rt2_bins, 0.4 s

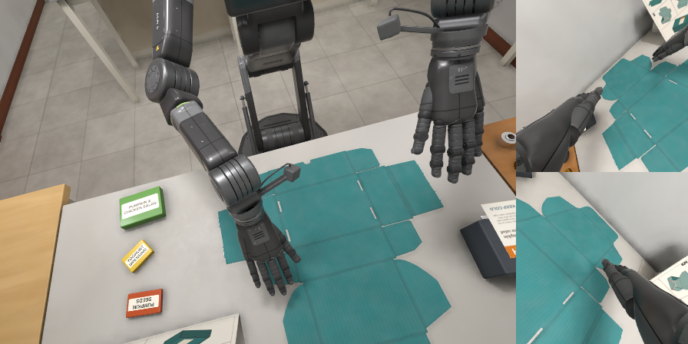R 644 -162 864, -19 -3 -98, 96 18 -19, 27, tips 55 104 74, 26 140 101, 5 153 102, -18 145 97, -39 120 89. L 545 160 1040, -11 1 -99, -99 6 11, 28, tips 56 -104 75, 26 -140 101, 5 -153 102, -18 -145 97, -39 -120 89. Base. Camera 797 -138 1467, -49 -2 -87, 18 98 -12

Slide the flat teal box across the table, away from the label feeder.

0 128 128 127 128 128 128 182 128 128 128 128 128 128 128 128 128 128 128 128 128 128 128 167 130 66 130 152 115 181 128 128 128 128 128 128 128 128 128 128 128 128 128 128 128 128 128 128
